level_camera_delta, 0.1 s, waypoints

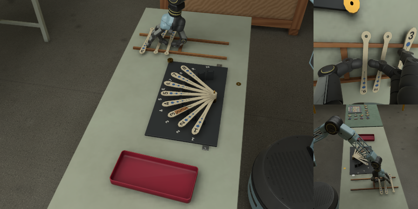R 26 1000 1400, -15 99 3, -96 -16 23, 13, tips 0 -21 158, 30 97 175, 0 16 161, -30 97 175. Camera 1008, -2 71 70, 100 4 0

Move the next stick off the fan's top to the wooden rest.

R502481494500499500507t500497500i500524485m500503500r500522486
